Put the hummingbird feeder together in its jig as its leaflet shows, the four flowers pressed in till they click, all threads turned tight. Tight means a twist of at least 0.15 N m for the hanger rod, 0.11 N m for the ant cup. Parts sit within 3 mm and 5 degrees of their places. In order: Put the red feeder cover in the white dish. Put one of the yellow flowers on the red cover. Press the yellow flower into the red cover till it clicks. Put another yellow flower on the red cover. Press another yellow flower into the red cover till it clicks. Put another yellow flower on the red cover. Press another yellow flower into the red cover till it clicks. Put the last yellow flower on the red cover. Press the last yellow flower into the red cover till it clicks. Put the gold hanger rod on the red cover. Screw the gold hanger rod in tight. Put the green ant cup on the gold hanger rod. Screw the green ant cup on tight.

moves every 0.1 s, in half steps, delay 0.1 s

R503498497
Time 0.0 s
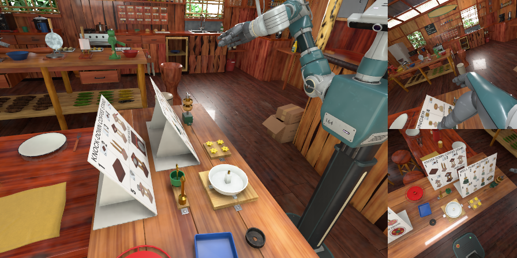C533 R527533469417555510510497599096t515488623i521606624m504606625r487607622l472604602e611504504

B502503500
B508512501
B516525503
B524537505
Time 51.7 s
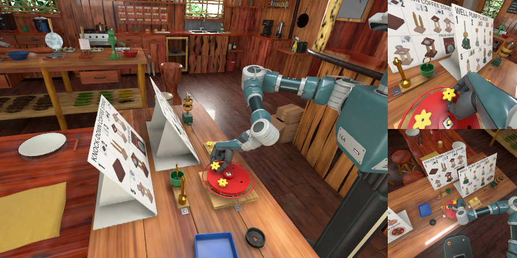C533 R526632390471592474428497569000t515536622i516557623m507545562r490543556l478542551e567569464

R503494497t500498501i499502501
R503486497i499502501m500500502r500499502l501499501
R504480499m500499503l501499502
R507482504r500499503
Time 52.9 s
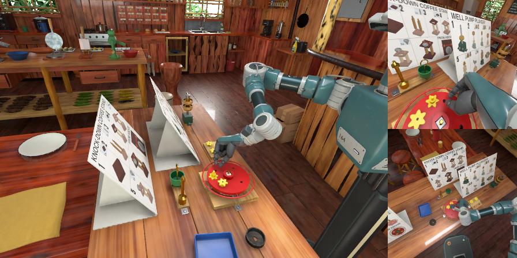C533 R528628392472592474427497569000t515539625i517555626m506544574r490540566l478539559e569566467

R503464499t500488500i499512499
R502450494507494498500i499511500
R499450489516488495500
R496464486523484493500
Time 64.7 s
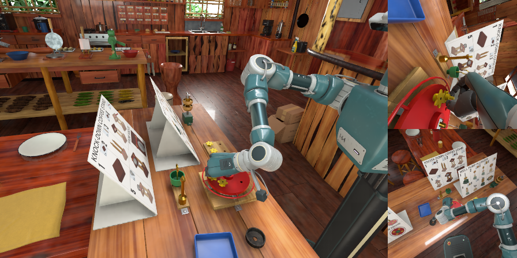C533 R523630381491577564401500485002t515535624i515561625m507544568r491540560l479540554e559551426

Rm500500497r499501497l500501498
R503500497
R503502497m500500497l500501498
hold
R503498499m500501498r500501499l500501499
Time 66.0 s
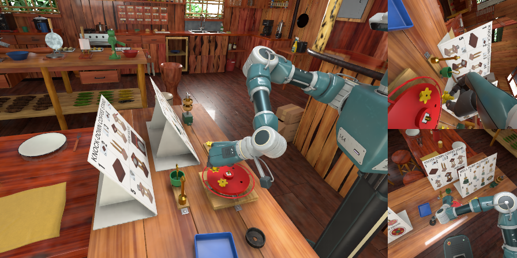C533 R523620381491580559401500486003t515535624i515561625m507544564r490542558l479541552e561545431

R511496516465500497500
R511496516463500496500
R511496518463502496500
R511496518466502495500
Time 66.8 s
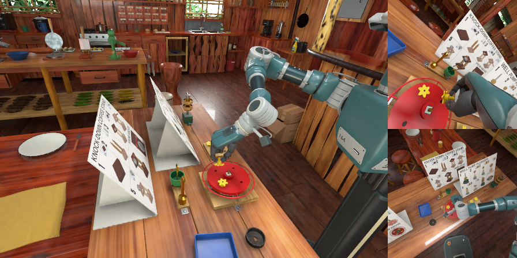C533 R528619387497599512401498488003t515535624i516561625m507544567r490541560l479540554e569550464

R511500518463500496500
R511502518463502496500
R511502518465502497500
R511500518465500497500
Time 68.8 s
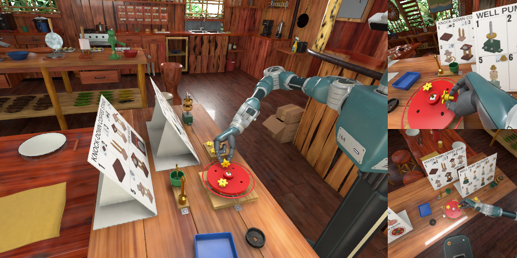C533 R535629398505570429400500492003t515535624i516561625m507544568r490541561l479540555e604577499

R501508498
R503508497
R503508497
R503508497
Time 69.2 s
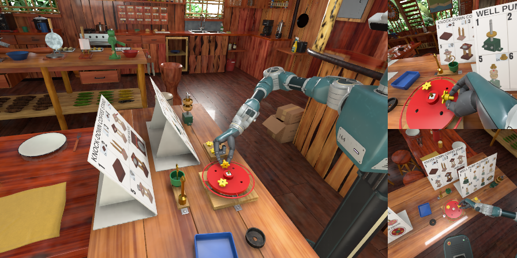C533 R535631398505570429400500492003t515534624i516561625m507544568r490541561l479540555e604578499

R501508498t501503499i500497499
Rt500501500i500499500
R503504497t500499500i500501500
R503500497t499493501i499506501m500500502r500500502l500500501
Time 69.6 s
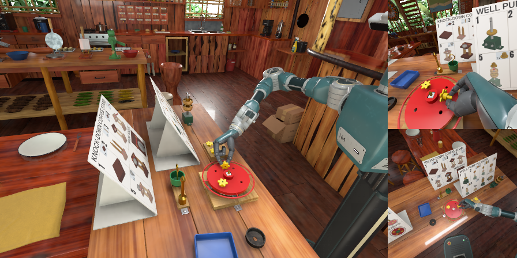C533 R535632398505570429400500492001t516536624i516560625m507544568r490541561l479540555e604578499

Rt499489500i499509500l500499502
Rt499489500i499507500m500500502l501499503
Rt500491500m499500502r500500502
Rt500494500m499500502r500500502l500500502
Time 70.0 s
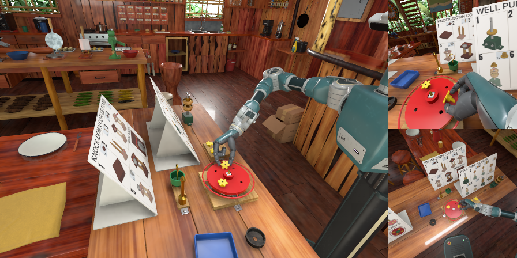C533 R535632398505570429400500492017t515524624i515569625m507544571r490541563l479539558e604579499

Rm500500502l500500502
Rt499501500m500500502r500499502
Rt500503500m500500502
hold
R503496497t500498500i500504500m500500501
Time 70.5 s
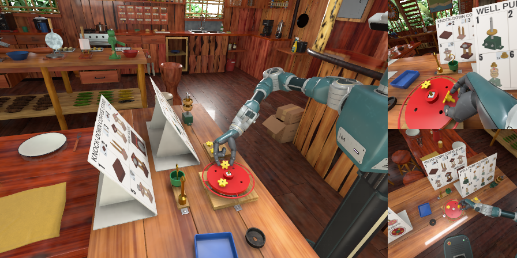C533 R535632398505570429400500492019t515523624i515569625m506544573r490541565l479539560e604579499

R503480497504500501500t500494500i500506500e497480501
R501466496506500500500
R502468494516500501500
R503480491527500503500
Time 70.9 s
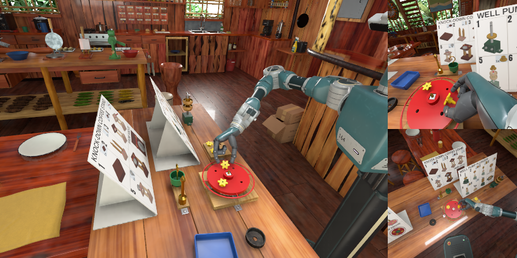C533 R535629398505572431400500493025t515519624i515574625m506544574r490540566l479539560e603575499

R504486489533500503500
R502490488535500501500
R502490488537500502500
R503490491537500504500
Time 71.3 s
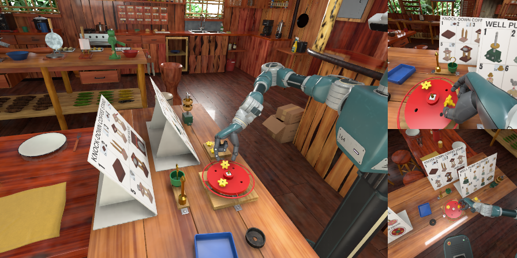C533 R535626397504586449400500493026t515518624i515575625m506544574r490540566l479539560e597571496

R503490491537498504500
R504490489537498502500
R504490489537500502500
R502490488537500504500e453464453
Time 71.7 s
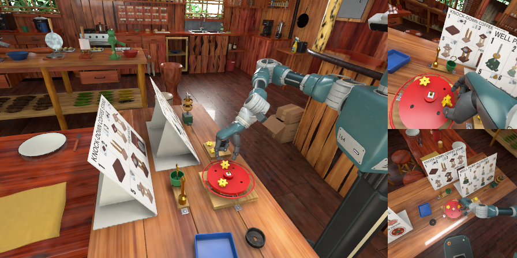C533 R535624396502597474400500492026t515518624i515575625m506544574r490540566l479539560e587565489

R502492488537500504500e453462446
R504492489537500504500
R504492489535500501500
R504492489535500501500
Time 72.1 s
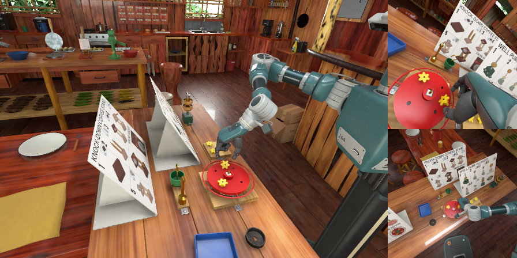C533 R535622396499600504400500492026t515518624i515575625m506544574r490540566l479539560e575556474

R504492489537500504500
R504494489537500504500
R503494491535500503500
R503496491531500502500
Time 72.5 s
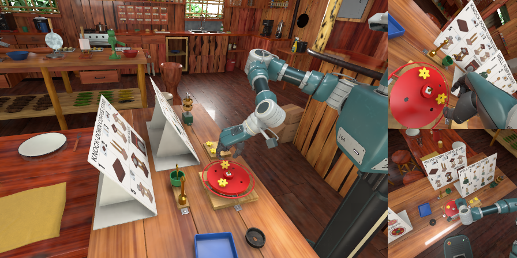C533 R535621395498596527400500492026t515518624i515575625m506544574r490540566l479539560e569552464

R503496492523500501500
R502496494516500501500
R503498497510500501500
hold
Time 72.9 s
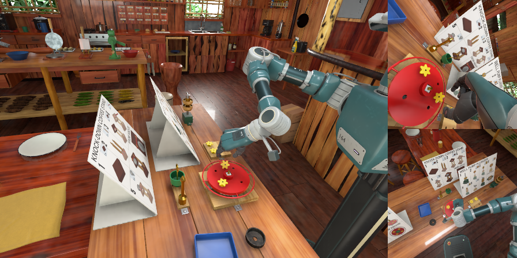C533 R535620394497590544400500492026t515518624i515575625m506544574r490540566l479539560e565549454

hold
hold
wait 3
R499512497499506502500t500499500i500501500
R499526497499512502500
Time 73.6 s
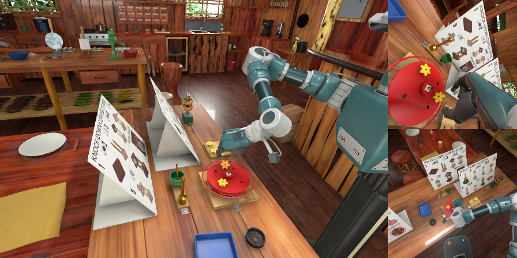C533 R535620394496589546400500492026t515518624i515575625m506544574r490540566l479539560e565548453

R499536496499514502500
R499536496499510504500
R499532497501506503500
R503528499
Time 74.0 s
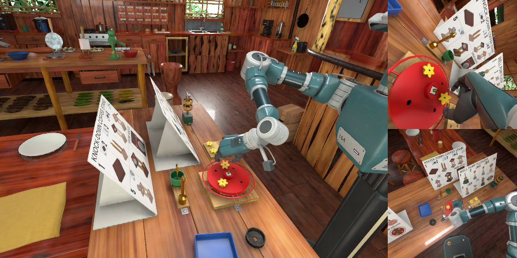C533 R535627394499589545400498501027t515517624i515576625m506544574r490540566l479539560e563553450

R503516499
hold
hold
Rt500503500i500497500
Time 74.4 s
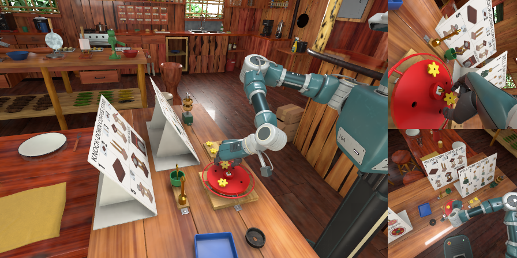C533 R535631394499589546400498501027t515517624i515576625m506544574r490540566l479539560e562555449

Rt500505500i500495500
Rt500505500i500495500
Rt500505500i500495500
Rt500504500i500495500
Rt500501500i500498500
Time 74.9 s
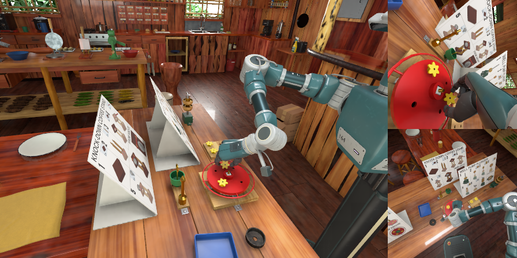C533 R535630394499589546400498501020t515522625i515571626m506544574r490540566l479539560e562555449

Rt500504499i501495499m500500499r500500499l500500499
Rt500508498i501491498m500500497r500500497l500500497
Rl501500497
R503486497t501510498i501491498m500500497r500500497
R503470497m500500497r500500497l501501498
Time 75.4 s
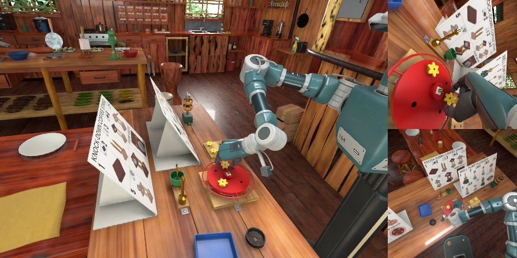C533 R535630394499589546400498501019t515523624i515570625m506544571r490540563l479539557e562555449

R501464498m500500497l500500498
R503468499m500500497r500500497l500500498
R503480499m500500497r500500497l500500498
hold
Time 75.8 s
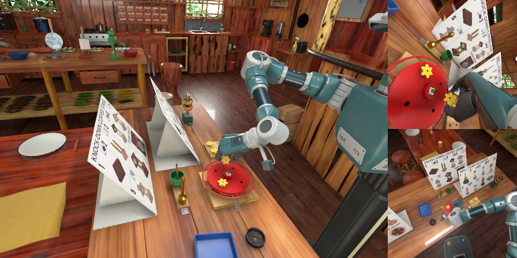C533 R535624394499589546400498502018t515524624i516570625m506544568r490540560l479540555e563551450

Rt501508499m500500497r500501498l500501498
hold
hold
Rm500501498r499501499l500501499
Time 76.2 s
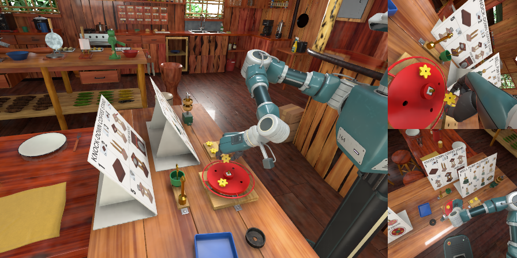C533 R535623394499589546400498501018t515524624i516570625m507544564r491541558l479541553e563551450

hold
hold
R501496498493502502500r500501499l500501499
R499496497487504502500
R497494501480504504500
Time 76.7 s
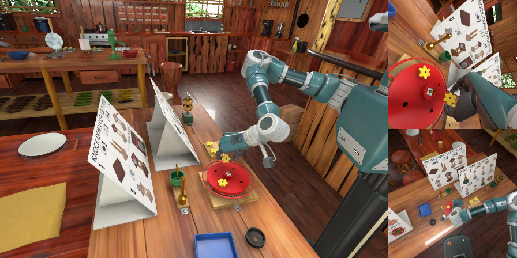C533 R535623394499591541400497503019t515524624i516570625m507545563r490542556l478542551e564551452

R495494503475506504500
R495492503469508504500
R495494503466508506500
R495492503466508508500
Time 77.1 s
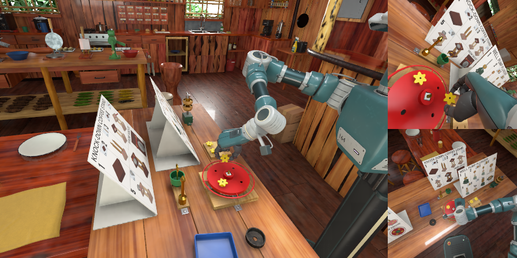C533 R533622394498597524400495508019t515524624i516570625m507545563r490542556l478542551e566553459

R497494503466508506500
R496494501466508506500
R495494503466508506500
R495496503466508506500
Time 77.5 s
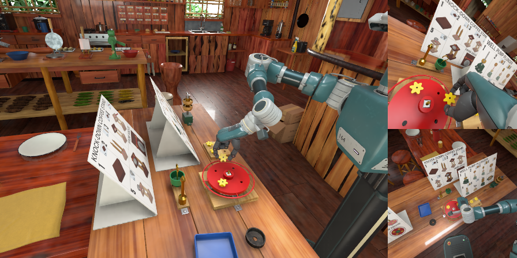C533 R532621394493600499401494516019t515524624i516570625m507545563r490542556l478542551e572557470

R495500503466508506500
R495506503468508506500
R493510502468508506500
R493514502466508506500
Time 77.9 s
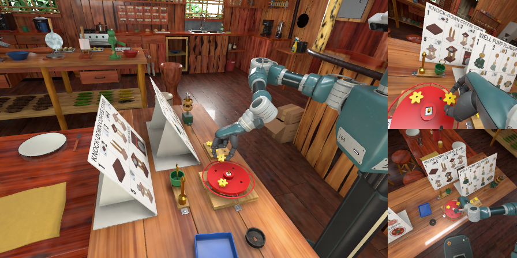C533 R530622394489596475403494523019t515524624i516570625m507545563r490542556l478542551e578563479

R493516502466508506500t502509498r500501500
R493514502468506506500
R494512500473506506500
R496510499480506504500
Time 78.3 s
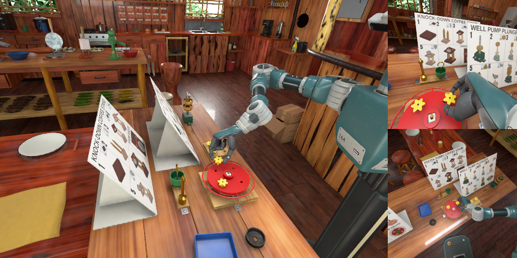C533 R528625394482586452405497530018t516524624i516570625m507545563r490543556l478542551e586573487

R498508499484504503500
hold
hold
R501498496
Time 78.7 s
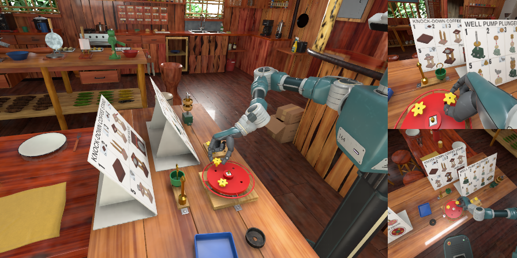C533 R527626394480582446405498532018t516524624i516570625m507545563r490543556l478542551e588575489

hold
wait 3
R501500496
R501502492
R500504487
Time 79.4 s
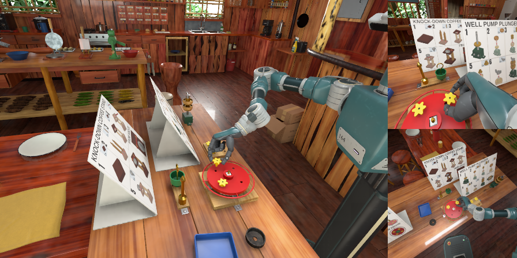C533 R527626393480582446405498532018t516524624i516570625m507545563r490543556l478542551e588575489

R500504487
R499504489
R499504489
R499504489
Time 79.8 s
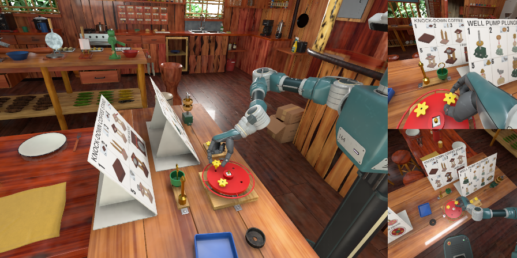C533 R527627391480582446405498532018t516524624i516570625m507545563r490543556l478542551e586576487

R500504494
R501506496
R503506499
R503506499
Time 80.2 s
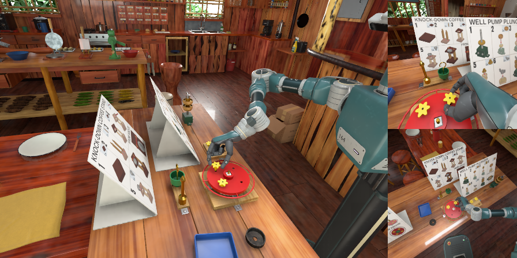C533 R526628390480582446405498532018t516524624i516570625m507545563r490543556l478542551e585577486

R503506499
R501506498
R501504496e499494502
R503504497
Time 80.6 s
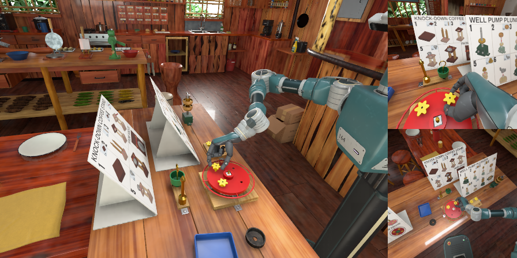C533 R526629390480582446405498532018t516524624i516570625m507545563r490543556l478542551e585578486

R503506499
R503508499
R501508498
R501506496
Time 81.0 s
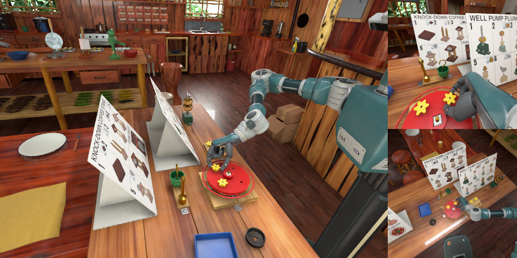C533 R526631390480582446405498532018t516524624i516570625m507545563r490543556l478542551e585578486

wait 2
Rt500504499i500496499
Rt499500500i500499500
R503498499t500499500i500501500
R503496499t500499500i500502500
R501494496503500499500t500498500i500502500
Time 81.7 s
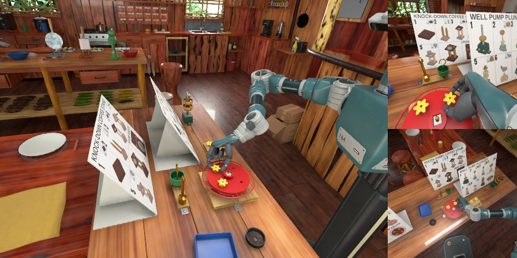C533 R526631390480582446405498532020t516523624i515570625m507545563r490543556l478542551e585578486

R499490496509502499500
R500486494514502496500
R500486494515500494500m500499505r500500503l500500502
R499486496515500494500t500505500i500496500m500499512r500497510l501497509
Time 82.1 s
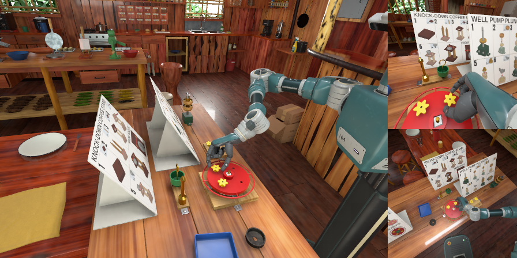C533 R526630390481585451405498532022t516521624i515572625m507545563r490543556l478542551e583576484

R499486496516502495500i500495500
R502488494514502496500
Rt499504500i499495500
Rt499503500i500495500
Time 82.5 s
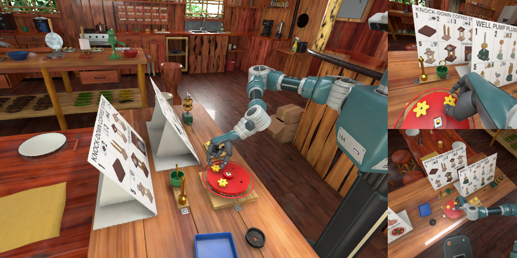C533 R526627390484591461406498533015t516526624i515568625m507544574r490540566l479539559e578572480

R500498500502500501500t499504500i500495500
R501498498t500504500i501494500
Rt500504500i500495500
Rt500504500i500495500
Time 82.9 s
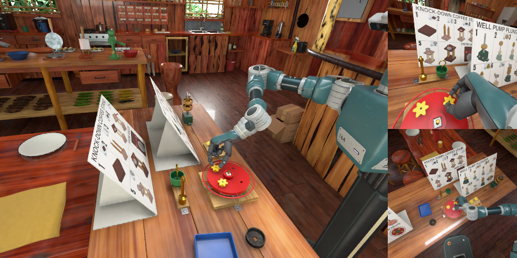C533 R526627390484591462406498533008t515530624i515562626m507544574r490540566l479539560e578571479

R503504499t500504500i501495500
R503506499t500504500i501494500
R503508499t500504500i501494500
R501506498t500504500i500495499
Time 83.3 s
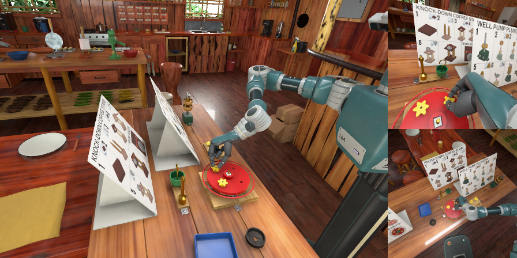C533 R526628390484591462406497533000t515534624i516556626m507544574r490540566l479539560e578572479

R501508498t500504500
R501512498t500505500
R501516498t500506500
R501518498
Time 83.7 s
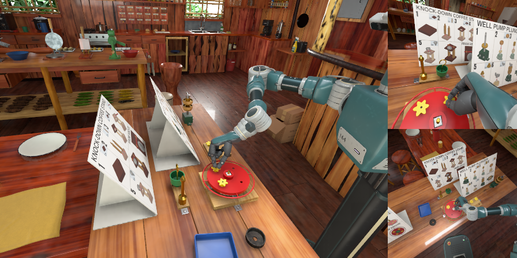C533 R526628390484591462406497533000t516537625i517551625m507544574r490540566l479539560e578572479

R498520499t499507497i501496499m500500499r500500499l500500499
R498522499t499512496i501491498m500500497r500500497l500500497
R498526499l501500497
R496526499m500500497r500500497
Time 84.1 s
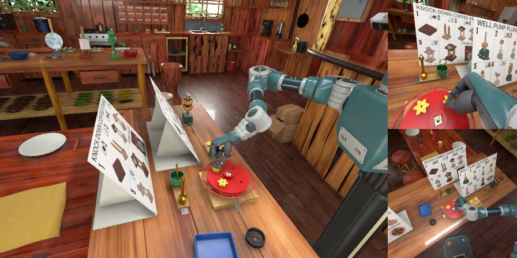C533 R526629390484591461405497532000t517538625i517549625m507544573r490540565l479539559e578573480

R496528499m500500497r500500497l501501498
R496526499m500500497l500500498
R496520499m500500497r500500497l500500498
R494516498m500500497r500500497l500500498
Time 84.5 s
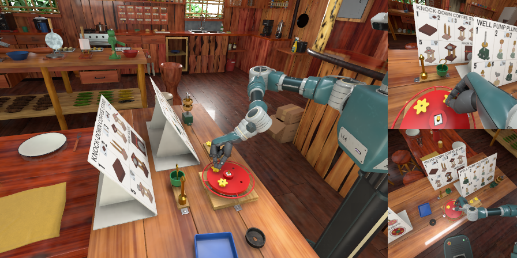C533 R527629390484591461405497532000t518539625i517549625m507544569r490540561l479540556e578573480

R496512499m500500497l500501498
R496506499m500500497r500501497l500501498
R499502497i501493497m500500497l500501498
R501498498l500501498
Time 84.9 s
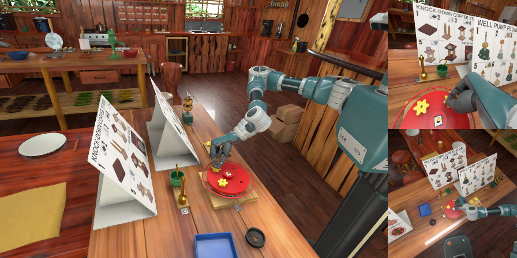C533 R526628390485591461405498533000t517539625i517549625m507544566r490540558l479540553e578572479

R503494499m500501498r499501499
R503490499l500501499
Rr500502499
Rt500505498i501497499
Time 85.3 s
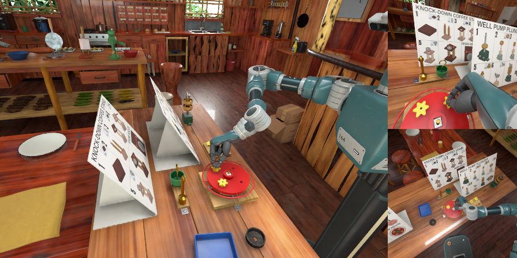C533 R525627390485591462406498533000t516540625i517550625m507545563r490541556l478542551e578572479

Rt500504498m500499502r500500502l501499502
Rm500499503r500499503
Rt499504498m500499504r500499503l501499503
R503498499r500500502l500499502
